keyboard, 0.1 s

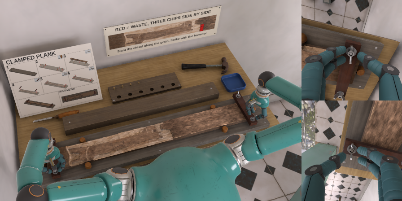R 492 1294 999, 1 100 0, -57 1 82, 22, tips 0 -20 146, 12 19 147, -12 19 147. L -400 1309 718, 0 100 -1, -89 -1 -46, 22, tips 0 20 145, 12 -19 147, -12 -19 147. Base. Camera 1376, 0 77 64, 100 0 0

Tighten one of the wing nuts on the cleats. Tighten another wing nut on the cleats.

R> f4 e2 x1 L> f2
